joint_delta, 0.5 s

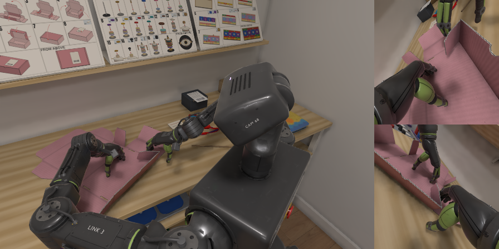R joints 99 52 -112 132 35 -61 83, 445 -131 799, 17 6 -98, 95 27 18, 73, tips 15 4 125, 21 92 125, 4 90 125, -12 91 122, -28 85 109. L joints 79 20 -83 69 97 -56 -31, 568 0 767, 1 0 -100, -29 96 0, 84, tips 15 1 126, 21 -99 126, 5 -97 125, -12 -100 122, -28 -100 105. Torso joints 263. Base. Camera -79 387 1466, 49 -66 -57, -80 -61 2

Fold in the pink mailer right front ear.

R497479506492506490506488t500508500i500501500m500490500r500490500l500491500 L485506500499501510488504t500503499i500500500m500498500r500500500l500500500 B500500500
